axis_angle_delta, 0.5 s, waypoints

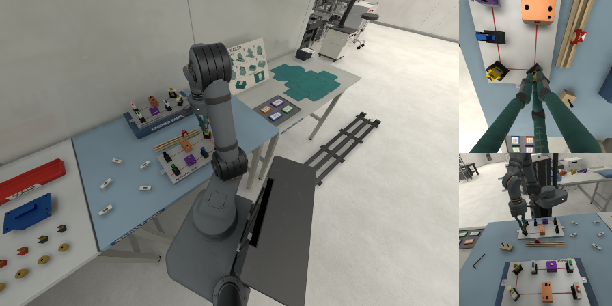R 306 -385 78, 0 -1 -100, 96 28 0, 10. Base. Camera -32 101 665, 22 -54 -81, -92 -38 0

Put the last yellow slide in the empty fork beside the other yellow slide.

position: 0.0 0.0 -0.7; rotation: -0.58 0.57 -0.58 0.3; gripper: 0.0
base: 0.0 0.0 0.0
